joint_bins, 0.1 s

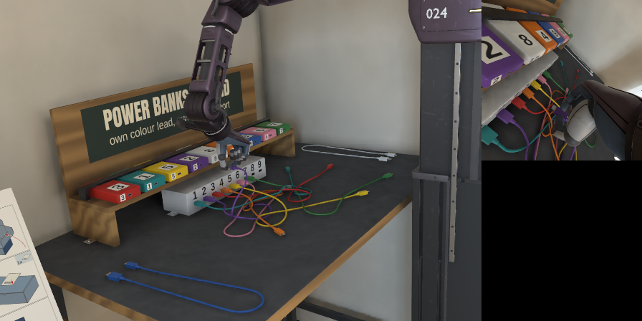R joints 60 88 -121 89 -88 66 2, 122 -508 944, 0 0 -100, -100 3 0, 3, tips 15 28 90, 15 48 91, 5 38 52, -9 35 47, -18 36 43. Torso joints 872. Base. Camera 1058 238 1322, -76 -58 -29, -59 81 -9

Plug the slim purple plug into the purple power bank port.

127 125 128 121 129 129 126 0 128 128 128 128 128 128 128 128 128 128 128 128 128 128 128 128 128 128 128
